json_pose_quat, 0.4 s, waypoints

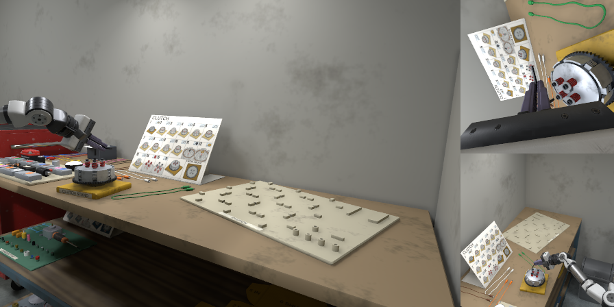R 786 88 161, 84 -12 -52, -52 6 -85, 4. Base. Camera 69 -730 299, 90 41 -14, 42 -91 4
{"arm": {"position": [0.786, 0.088, 0.161], "rotation": [0.319, -0.575, 0.656, -0.371], "gripper": 0.004}, "base": [0.000, 0.000, 0.000]}

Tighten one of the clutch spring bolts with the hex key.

{"arm": {"position": [0.789, 0.091, 0.161], "rotation": [0.333, -0.600, 0.633, -0.358], "gripper": 0.000}, "base": [0.000, 0.000, 0.001]}
